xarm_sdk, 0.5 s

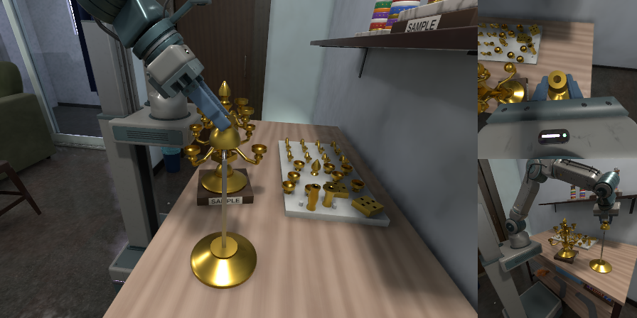R 371 -524 328, 63 11 -77, 17 -99 0, 35. Base. Camera 439 -885 439, -9 89 -45, 99 12 3
arm.set_servo_cartesian([371.2, -523.8, 328.2, 179.7, -40.0, 10.0])
arm.set_gripper_position(274)
base.move(0.0, 0.0, 0.0)

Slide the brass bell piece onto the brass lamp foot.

arm.set_servo_cartesian([371.0, -524.0, 304.2, 179.7, -40.1, 10.0])
arm.set_gripper_position(194)
